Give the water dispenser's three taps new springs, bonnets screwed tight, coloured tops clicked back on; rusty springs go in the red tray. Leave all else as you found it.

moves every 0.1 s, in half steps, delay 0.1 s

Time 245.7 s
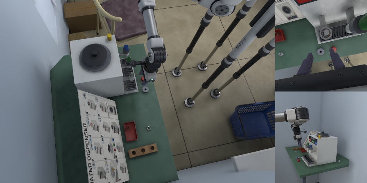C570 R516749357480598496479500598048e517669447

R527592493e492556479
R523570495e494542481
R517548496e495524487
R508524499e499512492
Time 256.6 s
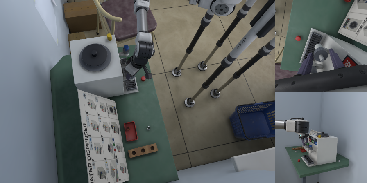C570 R501741360479598496439484422046e518685453

R500500502522392503500
R500500500524388503500
R500498500524388505500
R500500500522388504500e500486498
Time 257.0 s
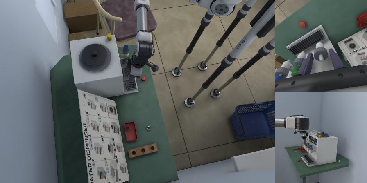C570 R501740360480598496512499401046e518679453

R500500500522390504500
R500500500522390504500
R500500500524388505500
R500500500524388505500
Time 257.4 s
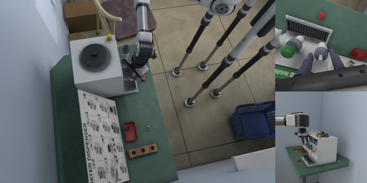C570 R501740360479598496580514441046e518675453

R500500500524388503500e502484500
R500500500524388503500
R500500498522390503500
R500498500522390504500
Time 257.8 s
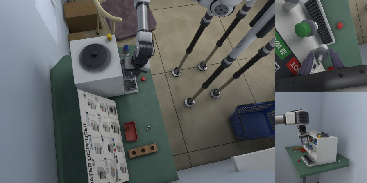C570 R501741360480598496597521511046e518672453

R502500502522388504500
R500500500524388505500
R500500500524388505500
R500500500524388505500
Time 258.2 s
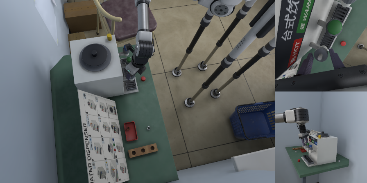C570 R501740360479598496549514586046e519668452

R500500500524390503500
R500500500524390503500e500494500
R500500500522388504500
R500500500522388504500
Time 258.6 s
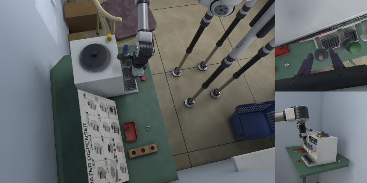C570 R501740360480598496470498595046e519666452

R500500500524388505500
R500500498522396504500
R500500500514434502500
R500500502506476501500
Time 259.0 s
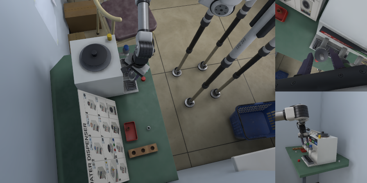C570 R501740360480598495413484547046e519664451

hold
R500500500500500500483
hold
hold
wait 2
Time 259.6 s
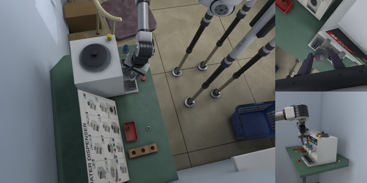C570 R501740360480598496411484543046e519664451

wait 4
R500500500500500500490
hold
hold
R500500500490546499500
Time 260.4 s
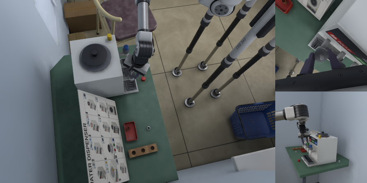C570 R501740360480598496411484543037e519664451

R500500500482592498500
R500502500478610496500e498516504
R500502500476610495500
R500502500476612495500
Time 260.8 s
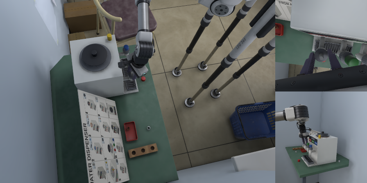C570 R501740360479598496453494588036e519665451

R500502498476612495500
R500500498474612495500
R500500498472610497500
R500500498472612497500
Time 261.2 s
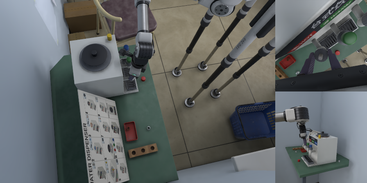C570 R501740360480598497541511590037e518667451

R500502498472612497500e499526510
R500502498472612499500
R500502498474612499500
R498502498474612499500
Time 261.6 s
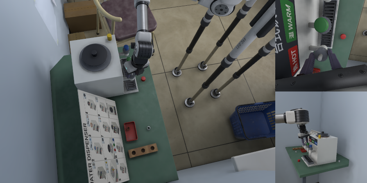C570 R501740360481598497590519539037e518671452

R498504498476610499500
R498504498476610501500
R498504498476612499500
R498502498476612497500
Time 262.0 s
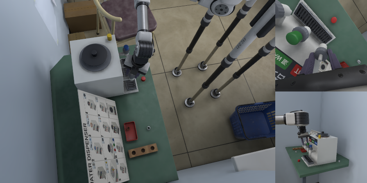C570 R501740360480598496589517458037e518674453

R498504498476612495500
R498504498476612495500e500528504
R498504498476612495500
R498504498476612497500
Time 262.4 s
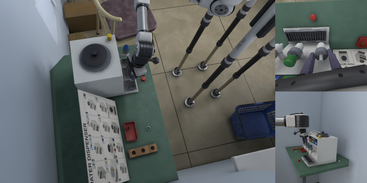C570 R501741360480598497520501402036e518679453

R498502498476612497500
R498502498474610497500e502536504
R498502498474604497510
R498502500482566500500
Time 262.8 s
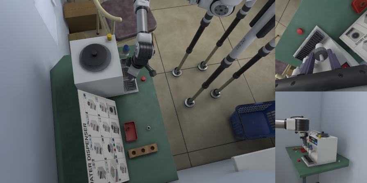C570 R501741360480598498452488413037e518683452

R498502500490526501500
hold
hold
hold
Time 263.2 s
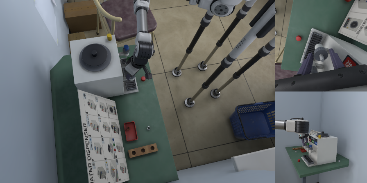C570 R501741360480598497435484426046e518686453

R500500498500492500500
R500500498510454501500
R500500500518412504500
R500500500522392504500
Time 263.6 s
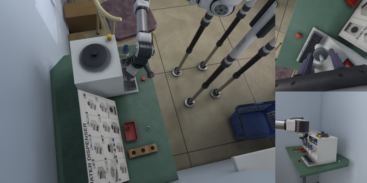C570 R501741360480598496462488408046e518684453

R502500500522390504500
R500500500524388505500
R500500500524388505500
R500500500524388505500
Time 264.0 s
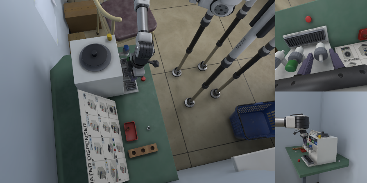C570 R501741360479598496532503405046e518679453

R500500500522388503500
R500500500522390503500
R500500500522390504500
R500500500524388505500e500490498
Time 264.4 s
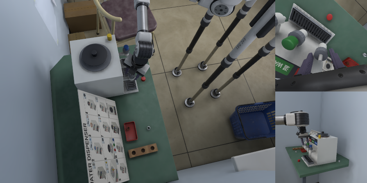C570 R501741360480598496593518469046e518673453

R500500500524388505500
R500500500522388504500
R500500500522388504500
R500500500524390505500
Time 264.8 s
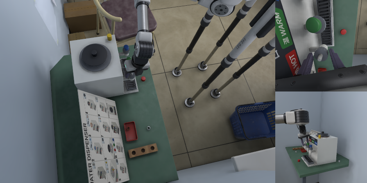C570 R501741360479598495584520550046e518670453

R500500500524390503500
R500500500524388503500
R500500500524388505500
R500500500522388504500
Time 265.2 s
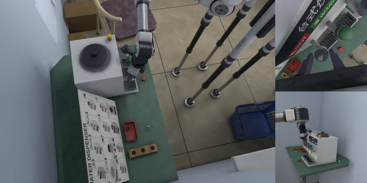C570 R501741360480598496520508598046e519667452

R500498500522388504500e502494502
R500500500524390505500
R500500500524390505500
R500500500524388503500
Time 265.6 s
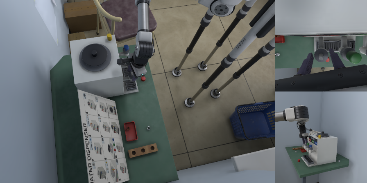C570 R501741360479598496451494587046e519666452

R500500500522396503500
R500500500514434504500
hold
R500500500502496500500
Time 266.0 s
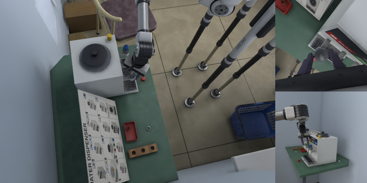C570 R501741360480598496411483543046e519663451

R500500500500500500483
hold
hold
hold
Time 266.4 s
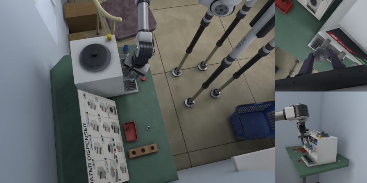C570 R501741360480598496411483543037e519663451

hold
hold
R500500500498508500500
R500500500490546497490
R500500500482586496500
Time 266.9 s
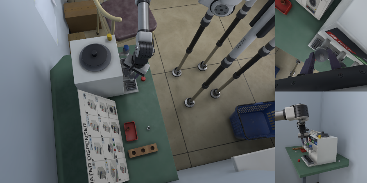C570 R501741360480598496418486555036e519664451

R500502500478606496500e498516502
R500502500478610496500
R500504500476612495500
R500502498476612495500
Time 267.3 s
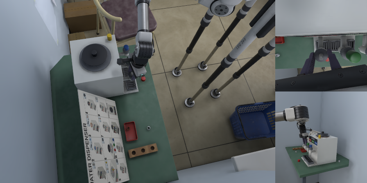C570 R501741360480598497472498596035e519666451

R500500498474612497500
R500500498474612497500
R500500498472612497500e499522510
R500500498472612497500
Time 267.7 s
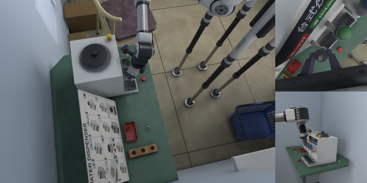C570 R501741360480598498551512585036e518667451

R500502498472612499500
R500502498474610501500
R498502498476610499500
R498502498476612499500
